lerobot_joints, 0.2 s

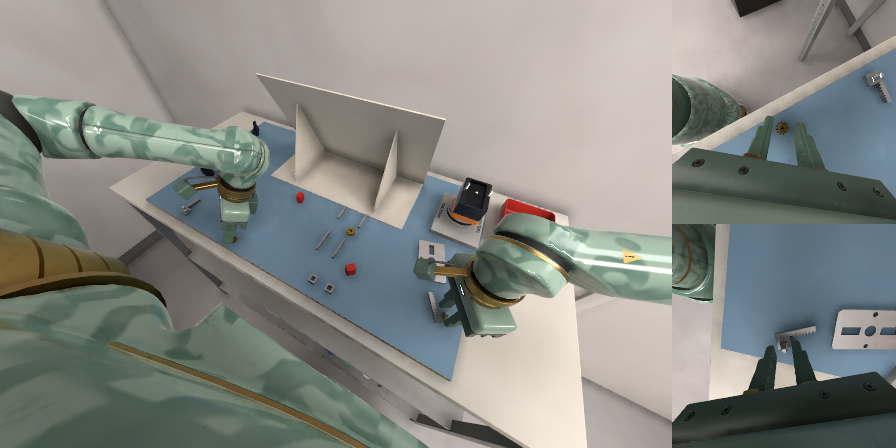R joints 108 25 -112 124 -118 84 -46, 362 -78 46, 0 0 -100, 87 49 0, 23. L joints 116 79 -125 130 127 -123 53, 290 406 47, -33 29 -90, 65 76 0, 30. Torso joints 287. Base. Head 30 52. Camera 152 38 465, 53 31 -79, 50 -86 0
{"right_j1.pos": 108.2, "right_j2.pos": 25.5, "right_j3.pos": -111.5, "right_j4.pos": 124.3, "right_j5.pos": -117.5, "right_j6.pos": 84.1, "right_j7.pos": -45.7, "right_grip.pos": 20, "left_j1.pos": 115.6, "left_j2.pos": 78.5, "left_j3.pos": -125.3, "left_j4.pos": 129.6, "left_j5.pos": 126.9, "left_j6.pos": -122.5, "left_j7.pos": 52.8, "left_grip.pos": 27, "t1.pos": 286.8, "forward.pos": 0.0, "left.pos": 0.0, "turn_left.pos": 0.0, "pan.pos": 30.1, "tilt.pos": 51.9}

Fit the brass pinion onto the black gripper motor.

{"right_j1.pos": 107.6, "right_j2.pos": 25.3, "right_j3.pos": -112.0, "right_j4.pos": 123.9, "right_j5.pos": -118.1, "right_j6.pos": 83.7, "right_j7.pos": -45.5, "right_grip.pos": 0, "left_j1.pos": 113.2, "left_j2.pos": 78.5, "left_j3.pos": -124.8, "left_j4.pos": 131.3, "left_j5.pos": 122.0, "left_j6.pos": -121.1, "left_j7.pos": 47.4, "left_grip.pos": 27, "t1.pos": 286.8, "forward.pos": 0.0, "left.pos": 0.0, "turn_left.pos": 0.0, "pan.pos": 30.1, "tilt.pos": 51.9}
